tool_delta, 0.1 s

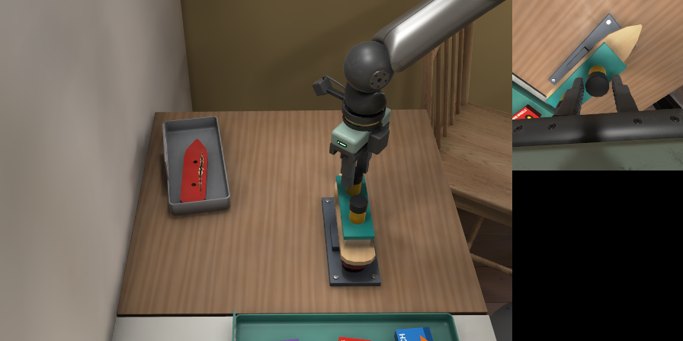R 160 778 808, 0 100 0, 64 0 77, 38. Base. Camera 929, -1 69 72, 100 2 0

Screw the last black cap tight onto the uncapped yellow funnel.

R501500501500500442500 B500500500
